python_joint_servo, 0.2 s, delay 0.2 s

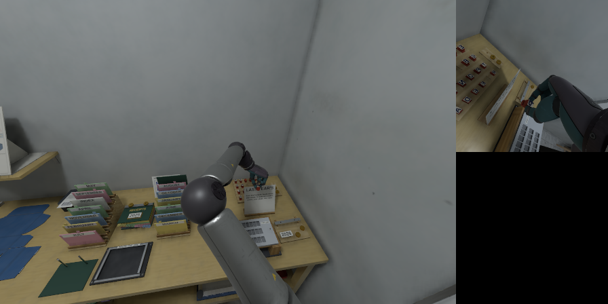R joints -42 51 -62 77 5 73 74, 573 -43 231, -16 -1 -99, 7 -100 0, 2, tips 15 35 124, 16 59 125, 6 45 63, -10 42 56, -22 42 51. Torso joints 659. Base. Camera 32 148 785, 84 -6 -54, -7 -100 0
arm.servo_j([-0.742, 0.884, -1.077, 1.352, 0.090, 1.275, 1.294])
arm.gripper.move(0.002)
arm.move_thumb(0.015, 0.035, 0.124)
arm.move_index(0.016, 0.059, 0.125)
arm.move_middle(0.006, 0.045, 0.063)
arm.move_ring(-0.010, 0.042, 0.056)
arm.move_little(-0.022, 0.042, 0.051)
torso.move(0.659)
base.move(0.000, 0.000, 0.000)

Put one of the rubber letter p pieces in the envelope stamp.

arm.servo_j([-0.961, 0.830, -1.108, 1.759, 0.074, 1.044, 1.396])
arm.gripper.move(0.000)
arm.move_thumb(0.017, 0.048, 0.120)
arm.move_index(0.018, 0.048, 0.121)
arm.move_little(-0.022, 0.041, 0.051)
